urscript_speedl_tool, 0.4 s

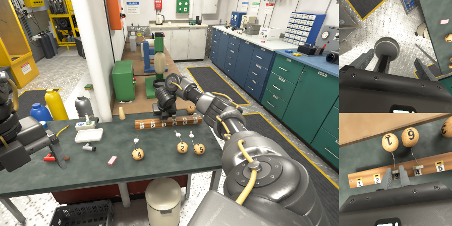R -32 539 783, -8 86 50, 99 0 15, 21. L -271 303 216, 0 100 0, 59 0 81, 110. Camera 589, 0 55 84, 100 0 0

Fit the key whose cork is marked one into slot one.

speedl(in_tool([0.033, 0.000, -0.060, 0.00, 0.00, 0.00]), a=5) # right
rq_move(255) # right
speedl(in_tool([0.000, 0.000, 0.000, 0.00, 0.00, 0.00]), a=5) # left
rq_move(0) # left
